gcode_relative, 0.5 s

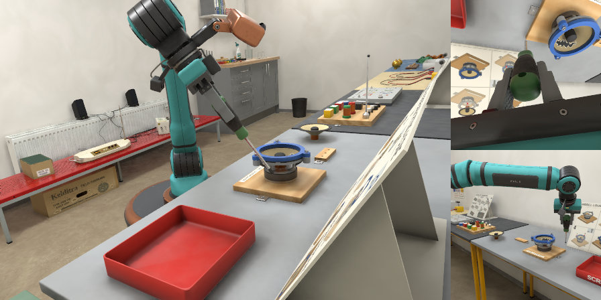R 814 -269 216, 31 44 -84, -81 59 1, 32. Camera 1368 -647 346, -80 53 -30, 57 82 -8

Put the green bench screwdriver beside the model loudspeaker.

G91 G1 X-11.2 Y9.1 Z-77.4 A6.2 B-5.2 C-23.4 S26.3
